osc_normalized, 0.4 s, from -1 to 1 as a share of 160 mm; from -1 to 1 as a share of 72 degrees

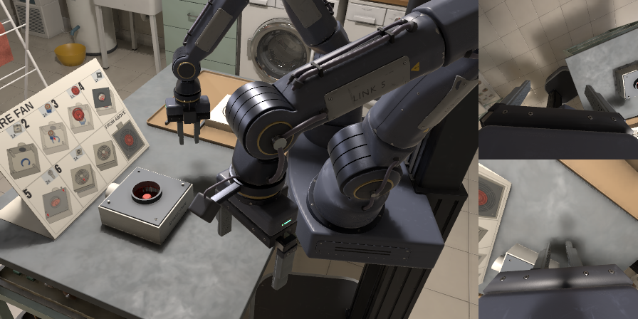R 445 -128 115, 1 0 -100, -95 -30 -1, 30. L 250 424 321, 0 0 -100, 70 -71 0, 110. Base. Camera 249 834 805, 4 -79 -61, -100 -9 4

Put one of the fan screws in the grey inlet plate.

[-0.227, -0.527, -0.005, 0.001, 0.004, 0.225, 0.45, 0.000, -0.002, 0.001, 0.000, 0.000, 0.000, -1.00, 0.000, 0.000, 0.000]
